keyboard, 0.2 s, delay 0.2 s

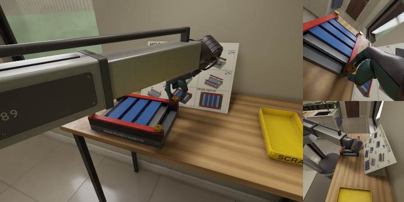R 80 339 599, 1 100 -1, -86 1 51, 23, tips 14 29 121, 24 68 123, 6 66 123, -8 28 65, -17 31 57. Base. Camera 425, -3 50 86, 100 6 0

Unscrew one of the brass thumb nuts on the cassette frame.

> r1 e23 z9 thumb 0 -3 0 index -1 2 0 middle 0 3 0
